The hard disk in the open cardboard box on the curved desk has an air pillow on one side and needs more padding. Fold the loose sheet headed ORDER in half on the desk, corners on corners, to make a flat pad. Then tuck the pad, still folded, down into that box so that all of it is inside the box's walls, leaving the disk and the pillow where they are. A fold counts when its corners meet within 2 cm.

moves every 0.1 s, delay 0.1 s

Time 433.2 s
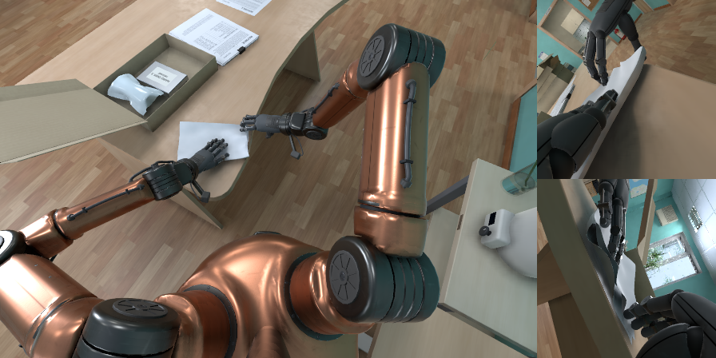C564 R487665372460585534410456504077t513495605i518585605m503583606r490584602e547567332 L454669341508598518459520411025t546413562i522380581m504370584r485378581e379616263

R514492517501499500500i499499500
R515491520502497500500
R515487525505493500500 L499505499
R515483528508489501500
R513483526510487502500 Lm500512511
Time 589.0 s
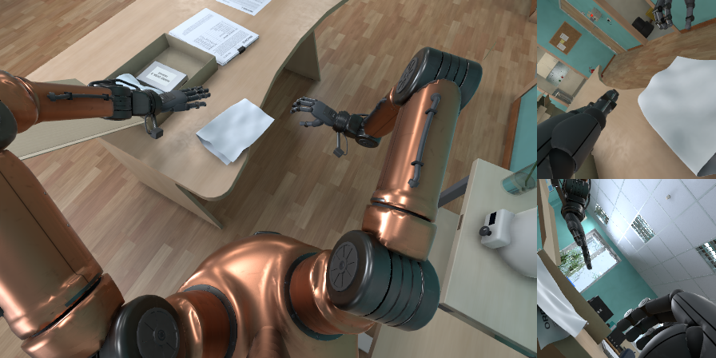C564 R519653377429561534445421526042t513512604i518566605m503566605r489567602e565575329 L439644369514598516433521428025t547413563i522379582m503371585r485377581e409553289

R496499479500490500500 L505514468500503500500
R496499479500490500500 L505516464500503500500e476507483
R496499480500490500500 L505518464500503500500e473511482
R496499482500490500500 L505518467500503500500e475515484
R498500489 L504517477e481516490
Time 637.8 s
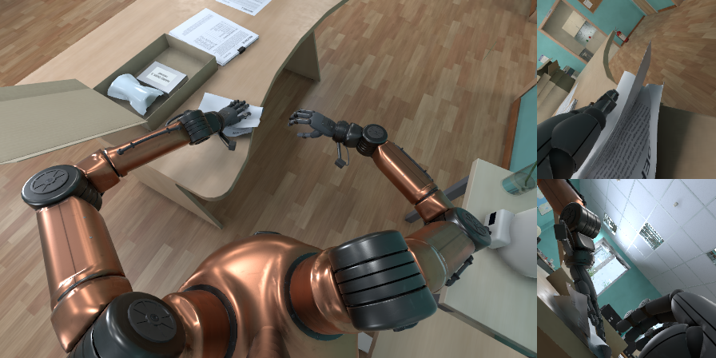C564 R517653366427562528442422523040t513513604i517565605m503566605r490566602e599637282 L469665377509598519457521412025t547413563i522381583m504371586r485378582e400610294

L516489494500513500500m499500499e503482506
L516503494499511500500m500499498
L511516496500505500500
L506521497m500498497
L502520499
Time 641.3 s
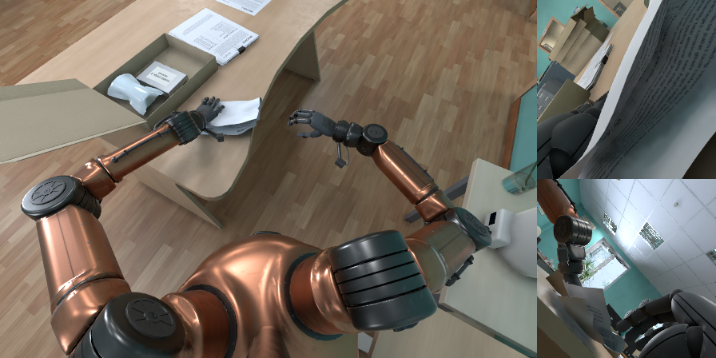C564 R517652366427562528442422523040t513513604i517565605m503566605r490566602e600637282 L449670384502598522488522403025t547413563i523380581m503371585r485379582e397615290

L499492500
L499474500498501500500m500501500r500500501e495481501
L497462496499504500500m500499498e490473498
L493463489499508500500e485471492
L487468483500511500500m500498498
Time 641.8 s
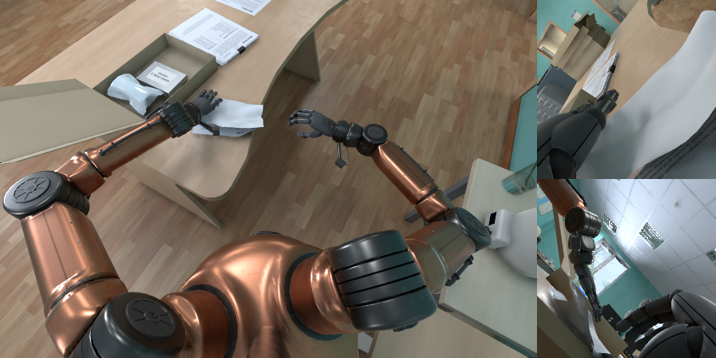C564 R517652366427562528442422523040t513513604i517565605m503566605r490566602e599637282 L448661383503598521486521403025t547413563i523380581m504372587r485378581e395609290

L483471479500514500500
L479475476499515500500m500498497
L476480474499516500500
L474483473500516500500m500501500e481476469
L474484473500516500500m500501502e483488469
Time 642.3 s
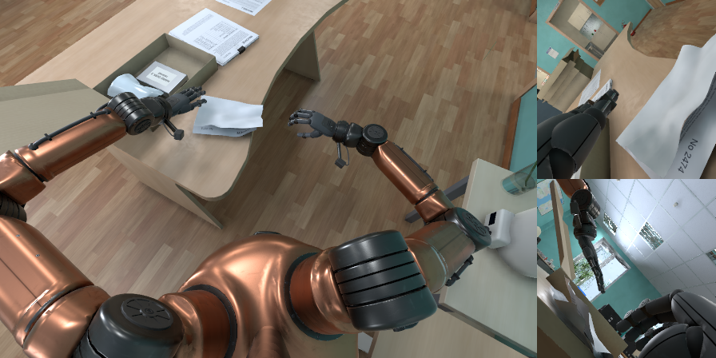C564 R517653366427562528442421523040t513513604i517565605m503566605r490566602e599637282 L437646370508598519459521411026t547413563i523380581m504370584r485378582e384592277

L482488481500512500500e489497479
L492495492e495500490
L499499498m500501500
Lm500501500
hold
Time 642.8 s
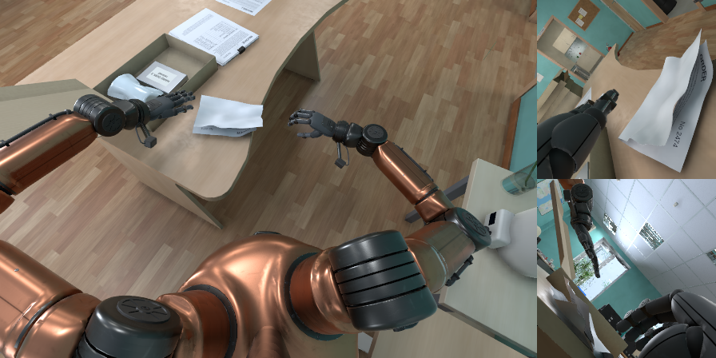C564 R517653366427562528442422523040t513513604i517565605m503566605r490566602e599637282 L431642364511598518447521418025t547413563i523380581m504371586r485378582e379588268

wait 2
L500500500
R500503501501500498500
R499509502503500495500
R497517504505501490500
R497524507507501485500
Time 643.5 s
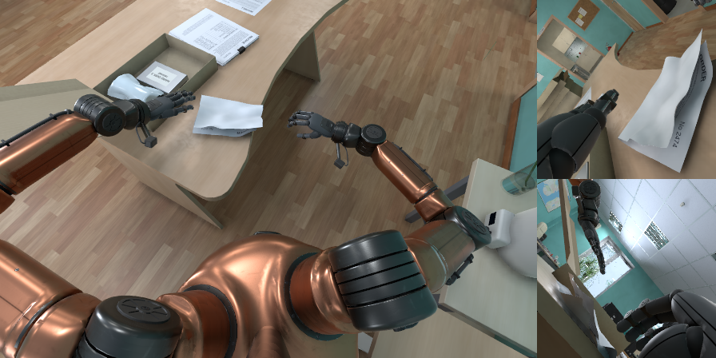C564 R516656367430565530438424520040t513513604i517565605m503566605r490566602e599636283 L431642364511598518447521418025t547413563i523380581m504372585r485378582e379588268

R499531509510501480500
R501535512513501476500
R504537514517500473500
R508536515522498470500e499486516
R513532517526496468500
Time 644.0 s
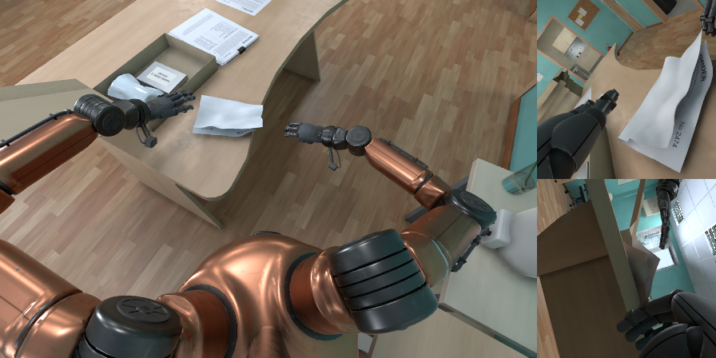C564 R518675374462578549412454505040t513513604i517565605m503566605r490566602e600630290 L431642364511598518447521418025t547413563i523380581m504372585r485378582e379588268

R515526520530493467500
R515518522533490467500
R514509521536486467500
R511500519538482468500
R505492516539478470500e494473521
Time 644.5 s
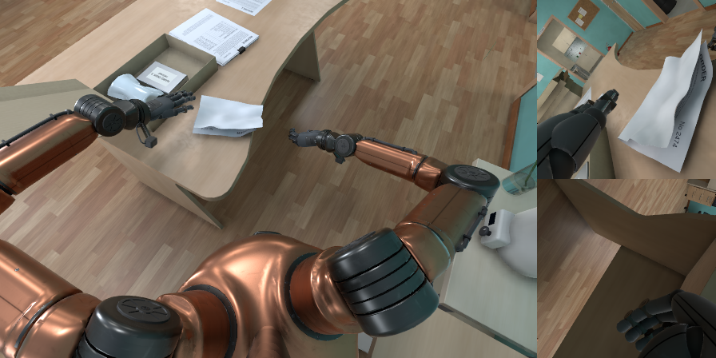C564 R526684386489547588405519478040t513513604i517565605m503566605r490566602e599620300 L431642364511598518447521418025t547413563i523380581m504372585r485378582e379588268

R499488510538475472500e493469522
R494484503537471475500e492472519
R491484495535469478500e493475514
R490486487532467480500e493475512
R490489481528467482500
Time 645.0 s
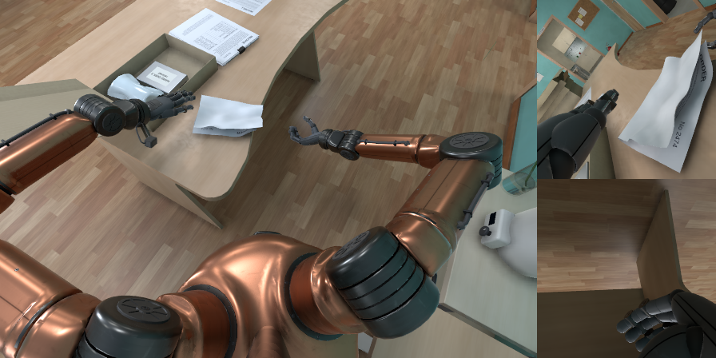C564 R523675388450494586443577472040t513513604i517565605m503566605r490566602e595605310 L431642364511598518447521418025t547413563i523380581m504372585r485378582e379588268

R493492477524468484500
R496495475519470486500
R499497474515472489500
R502498475512475491500
R504500479509479492500
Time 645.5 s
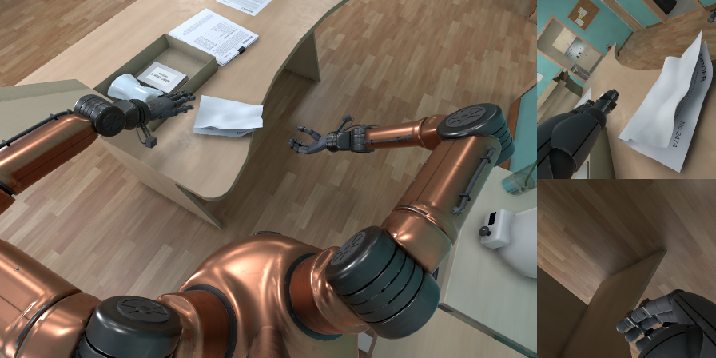C564 R519672373409486540479596484040t513513604i517565605m503566605r490566602e590593316 L431642364511598518447521418025t547413563i523380581m504372585r485378582e379589268

R505500484506484494500
R504500489504490497500
R502500494502495498500
R501499498501498499500
hold
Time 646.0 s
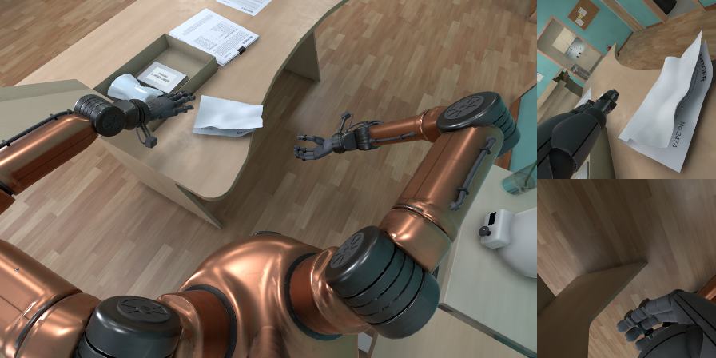C564 R521672366402492519490599490040t513513604i517565605m503566605r490566602e588588317 L431642364511598518447521418025t547413563i523380581m504372585r485378582e379589268

R500500500
hold
R499498501500499500500t500497500i500503500m500503500r500503500 L505502500500499500500
R497493505502496499500 L520510499499494500500e506492510
R495489509503493497500e485488510 L536517499499490500500e508501517
R494488510503492497500e479484514 L545521499500488500500e511523520
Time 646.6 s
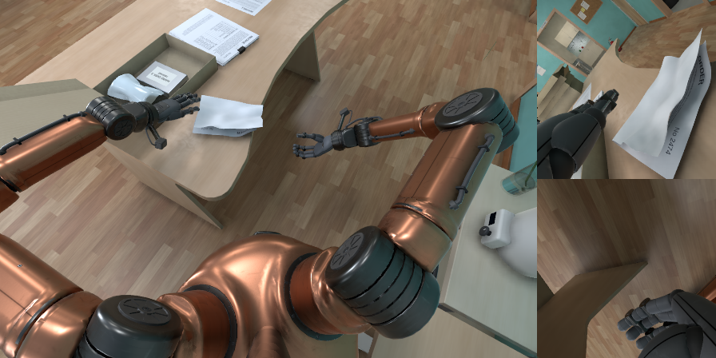C564 R520670367401492514491599491044t513511604i517568605m503568605r490568602e587587318 L437645363509598517452520414025t547413563i523380581m504372585r485378582e380587270

R492487510504491497500e477485514 L542522500501488499500
R492487510504491497500e479488512 L531524500501490499500
R493487510504492497500e480488510 L518527500501494500500
R493488509504493497500e481491510 L508528500
R491490507503494498500e484492507 L502527500
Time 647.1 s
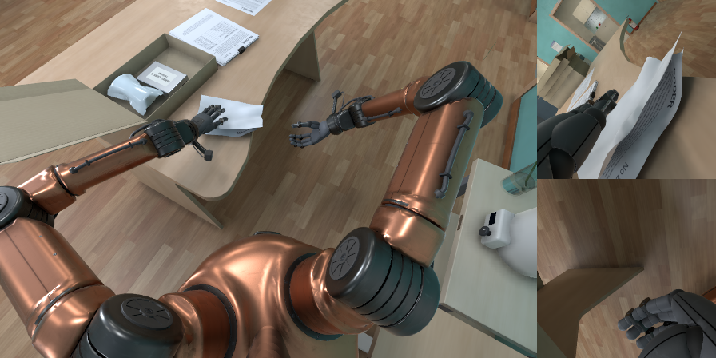C564 R517665371400497499497600497045t513511604i517568605m503569605r490569602e575580325 L453657363507598520466521408025t547413563i523380581m504372585r485378582e385603279

R491493505502496499500e487494505 L500522500
R491495503501498499500e490496504 L499519500
R492497503 L499516500
R491498502 L500513500
R491499501 L500507500
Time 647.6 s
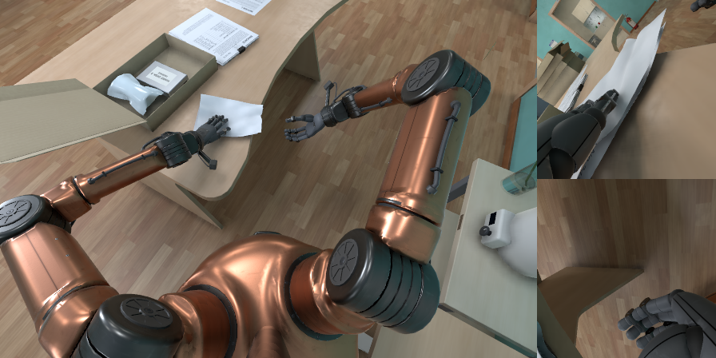C564 R512661374400500493500600500045t513511604i517568605m503569605r490569602e569576328 L454669364507598520467521408025t547413563i523380581m504371585r485378582e387613279

R492499500 L500504498m500501502
R492499500 L503502496499503500500m500502503
R493498501 L506502494499507500500m500503504
R496499501 L508501494498509501500i500501502m501504505
L508501493498509501500m501504506
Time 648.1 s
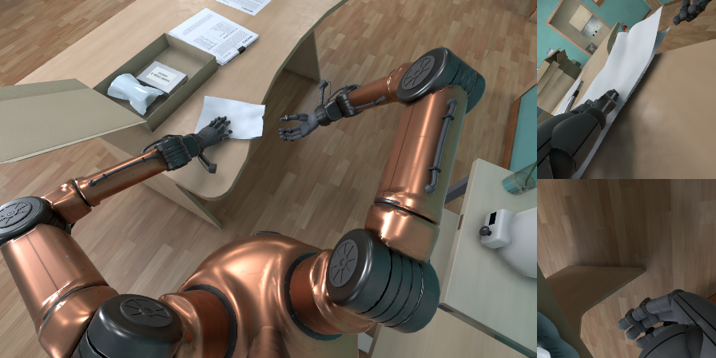C564 R508660375400500493500600500045t513511604i517568605m503569605r490569602e567576328 L456670362509597521461522411027t547413563i522379580m503369582r485377581e387613278

R500500500 L507502493499508500500m501505506r500502501
L506502494499507500500i500502502
R500499500500499500500 L504502496i500502502m502505506r501502501
Lm502506507
R500500500 Li501501502m503506507r501501501
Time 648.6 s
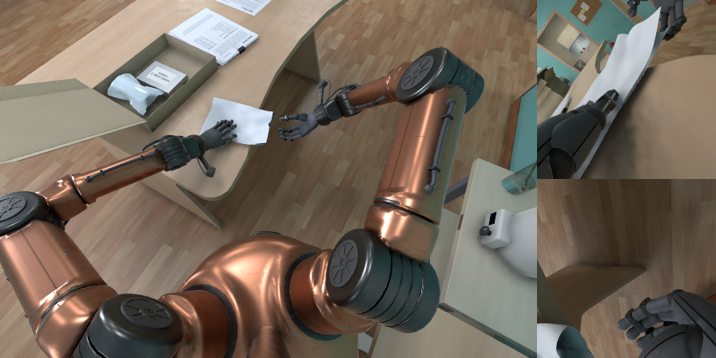C564 R508660375400500492500600500045t513511604i517568605m503569605r490569602e567576329 L458670360511597520452523415026t547413563i522379581m502369584r485379581e387609279

Lr500500501
R498499500 Lm503507507
R493498499 L500502499498501501500i500501500
R487496499 Lm503507508
R483496499 Li500499499m503507508
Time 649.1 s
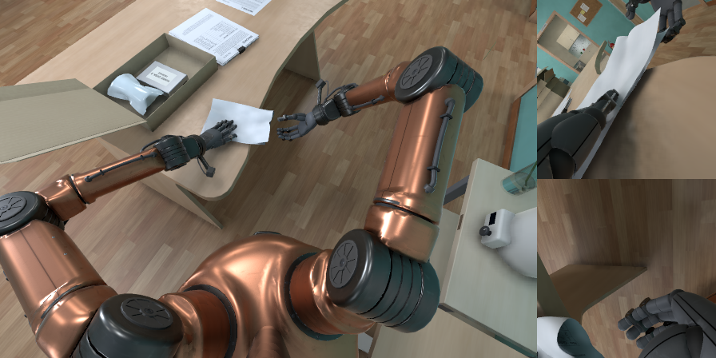C564 R505660374400500492500600500045t513511604i517568605m503569605r490569602e566576329 L458670360511597520451523416025t547413563i523380582m503370584r485379582e386609279

R481497499 Li500500499r500500499
R482499499 Lm503508507
R483500498 Li499500499
R484500499 Li499500500m502508508r500499500
R487499499 Lr500500501
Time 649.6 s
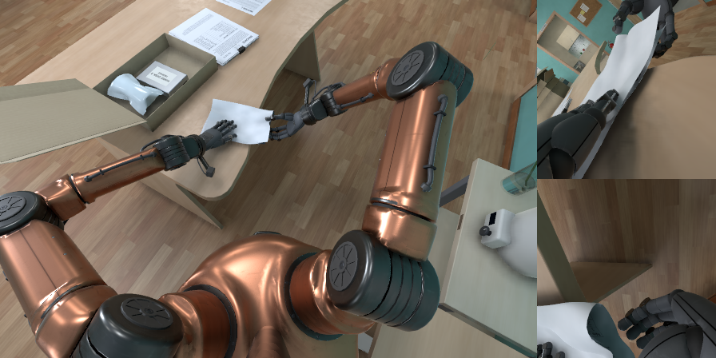C564 R496659374400500492500600500045t513511604i517568605m503569605r490569602e562574330 L458670360511597520451523416025t547413563i523380581m504371584r485379582e386609279

R493499499 Lr500500501
R498500500
Lm502509509
hold
Rt500506500i500495500m500495500r500495500
Lm501509509r500500499
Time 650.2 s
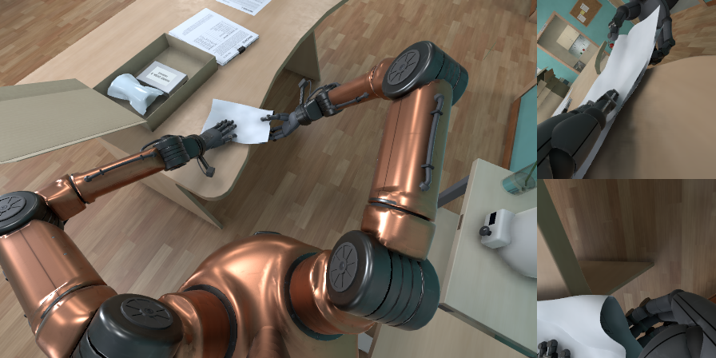C564 R493659374400500492500600500045t513511604i517568605m503569605r490569602e561575331 L458670360511597520451523416025t547413563i522380581m504371585r485378582e386609279

R500500500i500495500m500495500r500495500
R500501500t500504500i500495500m500495500r500495500
Rt500503500i500495500m500495500r500494500 Lm501509510
R500501500t500503500i500495500m500495500r500494500
R500501500t500503500i500495500m500495500r500494500
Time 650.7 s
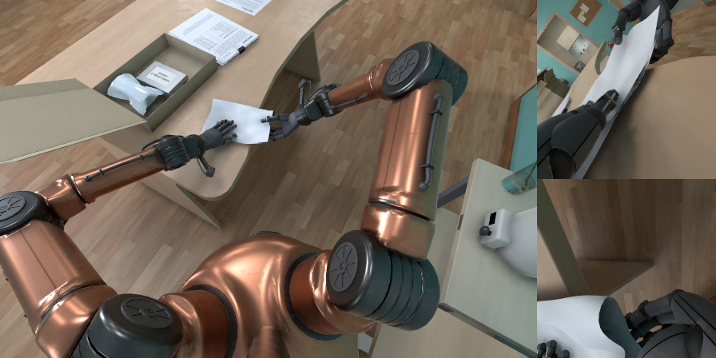C564 R493659374400500492500600500030t513517604i517560605m503561605r490561603e561575331 L458670360511597520451523416025t547413563i522380581m504371585r485378581e386609279

Rt500503500i500495500m500495500r500494500 Lm501510509
R500501500t500503500i500494500m500495500r500494500
R500502500t500504500i500494500m500495500r500494500
Rt500504500i500494500m500495500r500494500 L500504498
Rt500504500i500494500m500495500r500494500
